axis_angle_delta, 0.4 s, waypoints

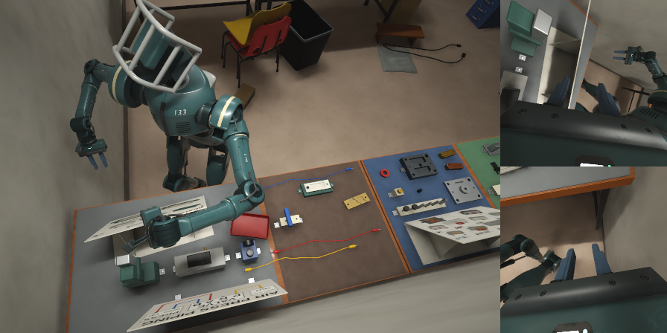R 320 -317 62, 39 32 -86, 64 -76 1, 32. L 511 138 350, -9 -60 -79, -67 -55 50, 50. Base. Camera 621 490 1223, -44 -13 -89, -38 93 5

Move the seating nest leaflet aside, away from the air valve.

right position: 0.0 0.0 0.0; rotation: -0.95 0.29 -0.08 0.1
left position: 0.0 0.1 0.0; rotation: -0.95 0.00 0.31 0.1
base: 0.5 -1.1 -1.0
